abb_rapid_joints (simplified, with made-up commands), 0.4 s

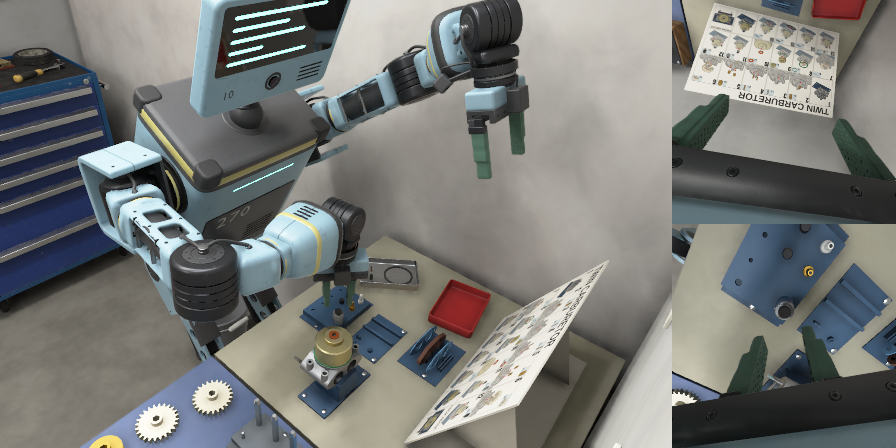R joints 125 15 -97 111 -87 83 -44, 398 -6 100, 1 -1 -100, 65 76 0, 38. L joints 152 9 -84 44 -85 106 -144, 622 125 473, 32 0 -95, 0 100 0, 110. Torso joints 385. Base. Camera 894 -598 833, -54 62 -57, 74 67 3
T_ROB_R: MoveAbsJ [124.6,15.2,-97.4,111.3,-87.0,83.1,-43.8], v10, fine, tool0;
T_ROB_R: g_MoveTo 37.6;
T_ROB_L: MoveAbsJ [152.5,9.1,-84.3,44.0,-85.2,106.4,-143.6], v10, fine, tool0;
T_ROB_L: g_MoveTo 110.0;
Set_torso [384.7];
Set_base [0.0,0.0,0.0];

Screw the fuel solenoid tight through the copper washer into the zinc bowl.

T_ROB_R: MoveAbsJ [122.5,12.9,-99.9,111.2,-90.0,80.5,-46.7], v80, fine, tool0;
T_ROB_L: MoveAbsJ [152.4,9.3,-84.3,44.4,-85.1,106.3,-143.4], v10, fine, tool0;
Set_base [0.0,-0.1,0.0];
